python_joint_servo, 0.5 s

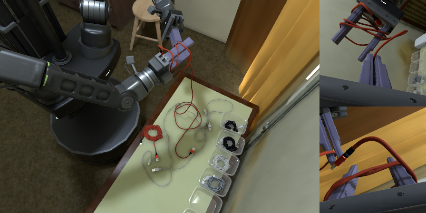R joints 1 24 16 118 108 56 -53, 530 121 508, 34 93 14, 11 -19 98, 59. L joints 123 11 101 139 88 56 -40, 489 147 456, 66 -75 -1, -24 -21 -95, 3. Torso joints 370. Camera 719 -361 1045, -25 41 -87, 86 52 0
right.servo_j([0.012, 0.426, 0.277, 2.067, 1.892, 0.981, -0.932])
right.gripper.move(0.059)
left.servo_j([2.143, 0.193, 1.757, 2.421, 1.528, 0.985, -0.700])
left.gripper.move(0.003)
torso.move(0.370)

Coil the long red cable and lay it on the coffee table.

right.servo_j([0.011, 0.424, 0.277, 2.065, 1.891, 0.978, -0.927])
right.gripper.move(0.060)
left.servo_j([2.034, 0.450, 2.011, 2.171, 1.118, 0.698, -0.341])
left.gripper.move(0.000)
torso.move(0.369)
